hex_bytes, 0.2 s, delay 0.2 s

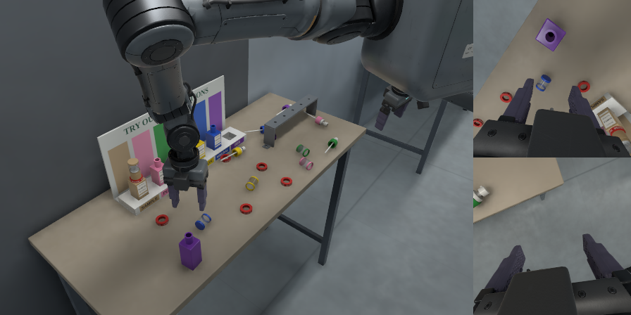R 515 678 1106, -2 98 20, 78 -11 61, 94. L -120 654 679, 0 100 0, -99 0 17, 58. Base. Camera 1611, 0 60 80, 100 0 0

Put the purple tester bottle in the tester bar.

80080080080080080000092A74C84D802803939635800800800
